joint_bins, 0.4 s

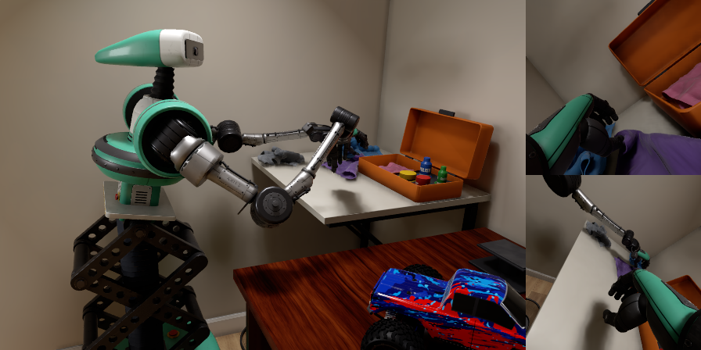R joints 58 29 -19 95 74 -90 -38, 572 -131 104, 15 14 -98, 30 94 18, 27, tips 15 26 124, 21 68 125, 4 68 125, -13 69 121, -28 71 109. L joints 74 5 -25 35 1 -20 23, 870 170 56, 65 0 -76, -76 4 -64, 28, tips 15 -25 125, 21 -68 125, 4 -69 125, -12 -68 122, -28 -70 109. Torso joints 189. Base. Camera -102 -1298 498, 33 89 -31, 94 -35 1

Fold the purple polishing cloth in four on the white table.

128 128 128 128 128 128 128 73 128 128 128 128 128 128 128 128 128 128 128 128 128 128 128 129 132 123 135 141 120 119 75 128 128 128 128 128 128 128 128 128 128 128 128 128 128 128 128 128 128 128
